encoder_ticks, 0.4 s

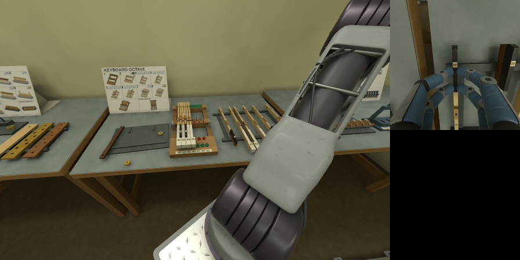R joints 78 46 84 0 50 -140, 424 -634 51, 0 0 -100, 48 88 0, 4, tips 19 -9 147, 18 11 147, -18 11 146, -18 -9 146. Torso joints 385. Base. Head -35 43. Camera 289 142 542, 60 -42 -68, -58 -82 0
2938,2569,3002,2050,2619,458,4,19,-9,147,18,11,147,-18,11,146,-18,-9,146,385,0,0,2048,1648,2532

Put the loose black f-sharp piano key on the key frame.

2937,2563,2999,2050,2629,458,0,19,17,130,18,-26,121,-18,-26,122,-18,27,121,385,0,0,2048,1648,2532
